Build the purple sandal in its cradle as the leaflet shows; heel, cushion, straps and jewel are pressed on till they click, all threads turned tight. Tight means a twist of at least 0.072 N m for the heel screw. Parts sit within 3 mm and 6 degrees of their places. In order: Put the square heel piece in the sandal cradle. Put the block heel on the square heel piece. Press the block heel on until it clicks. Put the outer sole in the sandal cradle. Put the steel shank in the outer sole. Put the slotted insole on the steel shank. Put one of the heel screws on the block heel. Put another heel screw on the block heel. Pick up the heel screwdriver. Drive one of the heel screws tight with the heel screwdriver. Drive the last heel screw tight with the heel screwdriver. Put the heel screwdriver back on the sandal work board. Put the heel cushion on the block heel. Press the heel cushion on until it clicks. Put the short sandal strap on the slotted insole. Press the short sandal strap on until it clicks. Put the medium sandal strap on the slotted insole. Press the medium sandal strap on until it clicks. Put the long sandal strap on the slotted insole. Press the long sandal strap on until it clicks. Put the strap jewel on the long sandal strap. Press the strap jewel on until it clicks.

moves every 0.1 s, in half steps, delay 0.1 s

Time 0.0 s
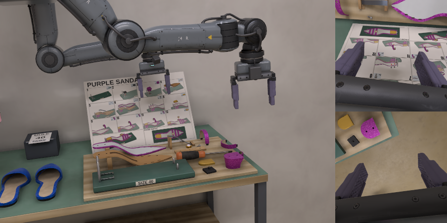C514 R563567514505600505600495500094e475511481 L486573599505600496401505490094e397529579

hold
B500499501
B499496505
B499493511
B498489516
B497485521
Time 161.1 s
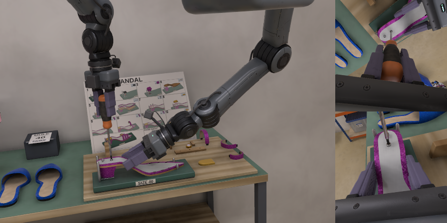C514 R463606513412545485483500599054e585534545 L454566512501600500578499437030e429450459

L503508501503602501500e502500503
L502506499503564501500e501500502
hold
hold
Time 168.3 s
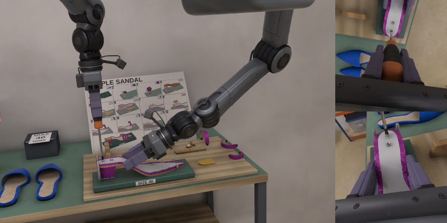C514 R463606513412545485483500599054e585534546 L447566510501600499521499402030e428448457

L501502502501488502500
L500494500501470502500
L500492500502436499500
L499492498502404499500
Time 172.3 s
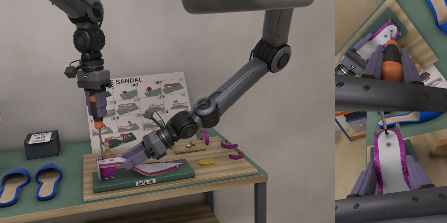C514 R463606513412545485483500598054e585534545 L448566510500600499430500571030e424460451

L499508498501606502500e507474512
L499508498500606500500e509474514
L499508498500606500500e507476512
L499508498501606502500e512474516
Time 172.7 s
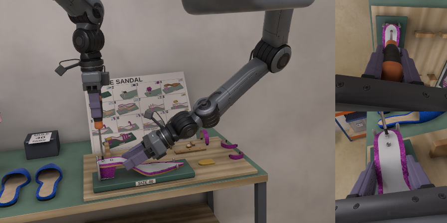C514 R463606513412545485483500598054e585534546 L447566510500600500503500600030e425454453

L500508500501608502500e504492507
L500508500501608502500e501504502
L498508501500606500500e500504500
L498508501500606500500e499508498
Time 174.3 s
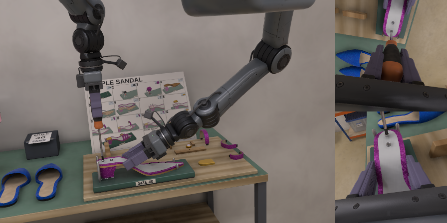C514 R463606513412545485483500599054e585535546 L447566510500600499521499402030e427450456

L500500500500488500500
L500494500500470500500
L500490500500436500500
L500492500500406500500
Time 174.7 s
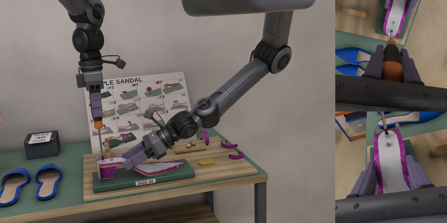C514 R463605513412545485483500599054e585535546 L447566510500600499531499405030e427451455

L499496498501392502500
L499498498501388502500
L499500498502388499500
L499500498502388499500
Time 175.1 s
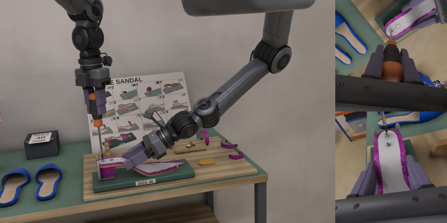C514 R463605513412545485483500598054e585534546 L447564510500600500589500455030e424456451

L499500498500388500500
L500500500500388500500e498522497
L502500499500388500500
L502500499500388500500
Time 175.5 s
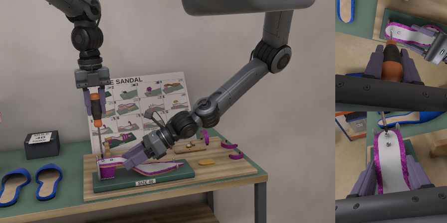C514 R463605513412545485483500598054e585534546 L447564510500600501592500539030e423463448

L503502498500388500500
L502500499500388500500e500518496
L500500500500388500500e502498506
L501500502500388500500e503496508
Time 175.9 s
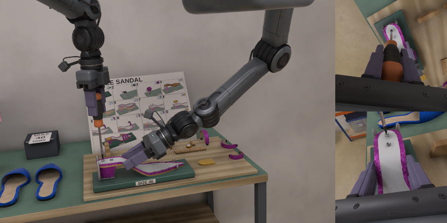C514 R463606513412545485483500598054e584534546 L448565509500600501531500595030e422468446

L504498502500388500500e501494502
L503500501500388500500
L501500502500388500500e501498502
L500500500500388500500e502494506
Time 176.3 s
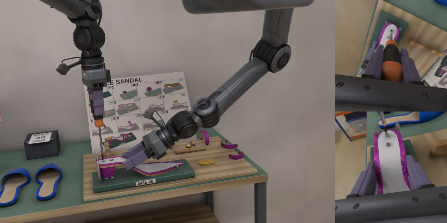C514 R463606513412545485483500598054e584534546 L448564510499600500448500585030e423468447

L499498503500388500500e502492506
L501500502500388500500e501502502
L499500503500388500500e501498502
L500502500500396500500e500498500
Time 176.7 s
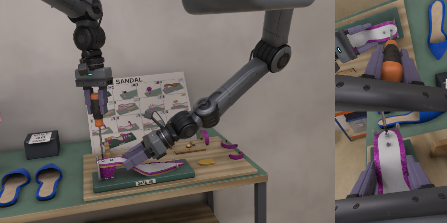C514 R463605513412545485483500598054e585534546 L448564510499600499401499516030e423467448

L498498501500436500500
L500500500500478500500
hold
hold
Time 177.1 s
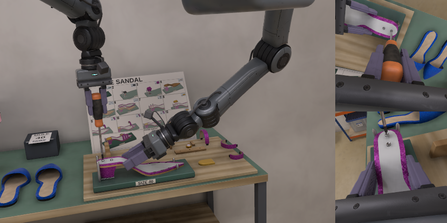C514 R463606513412545485483500598054e585534546 L448565510500600499406499466030e423467448

L500502500
L500508500
L500510500
L500510500500508500500
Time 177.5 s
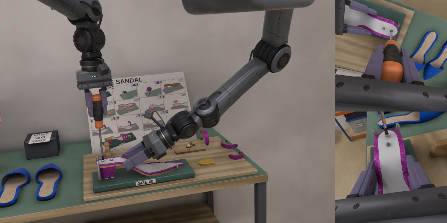C514 R463606513412545485483500598054e585534546 L448566510500600499406499466030e423468448

L502508499500544500500
L502508499502584499500e500480504
L501508497502602499500e500476504
L501508497500606500500e503480508
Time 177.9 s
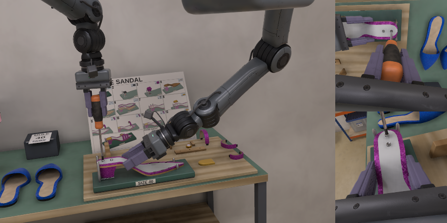C514 R463606513412545485483500598054e585534546 L448566510500600499400500509030e423466449

L501508497501606502500e503476512
L501508497501608502500
L501508497500606500500
L499508498500606500500
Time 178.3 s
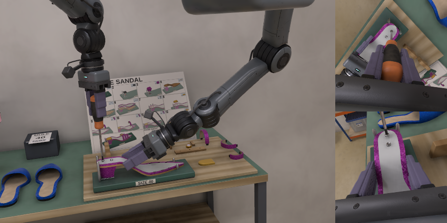C514 R463606513412545485483500599054e585534546 L448566510500600500438500578030e424460451

L499508498501606502500e509474514
L501508497501606502500e509470514
L499508498501608502500e507474512
L499508498500608500500e511476514
